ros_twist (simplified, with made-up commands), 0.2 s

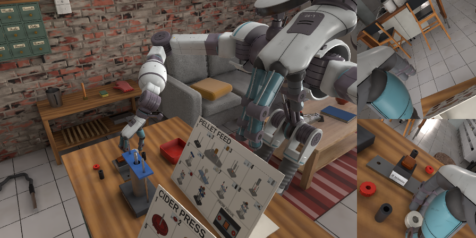R 704 -231 29, 0 0 -100, 100 6 0, 32, tips 21 28 153, 34 81 155, 9 81 154. L 679 524 576, 0 0 -100, -98 -19 0, 119, tips 21 14 152, 30 -130 154, 6 -130 154. Base. Camera 989 773 793, -40 -76 -51, -87 48 -3

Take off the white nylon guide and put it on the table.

right_twist: {linear: {x: 0.000, y: 0.000, z: 0.000}, angular: {x: 0.00, y: 0.00, z: 0.00}}
right_gripper: {position: 0.050}
right_thumb: {thumb_x: 0.000, thumb_y: -0.034, thumb_z: -0.001}
right_index: {index_x: 0.000, index_y: 0.047, index_z: 0.000}
right_middle: {middle_x: 0.000, middle_y: 0.048, middle_z: 0.000}
left_twist: {linear: {x: 0.000, y: 0.000, z: 0.000}, angular: {x: 0.00, y: 0.00, z: 0.00}}
left_gripper: {position: 0.119}
left_thumb: {thumb_x: 0.000, thumb_y: 0.000, thumb_z: 0.000}
left_index: {index_x: 0.000, index_y: 0.000, index_z: 0.000}
left_middle: {middle_x: 0.000, middle_y: 0.000, middle_z: 0.000}
cmd_vel: {linear: {x: 0.000, y: 0.000}, angular: {z: 0.00}}
